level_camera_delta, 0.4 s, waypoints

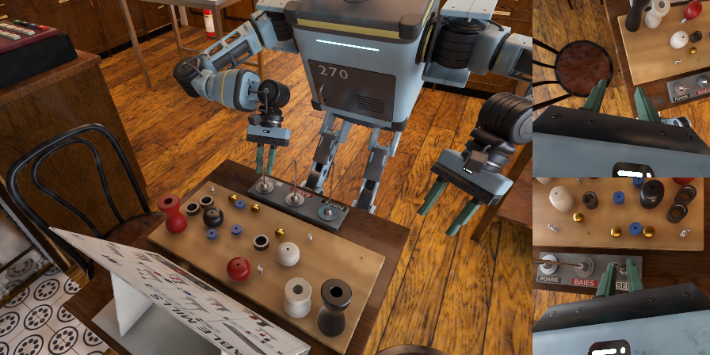R -35 588 692, -17 82 -55, -95 0 30, 19. L 302 483 407, -40 88 -26, -53 1 85, 50. Base. Camera 1430, -3 66 75, 100 5 0

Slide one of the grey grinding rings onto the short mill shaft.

R499416499500500500500 L500500500 B500500500
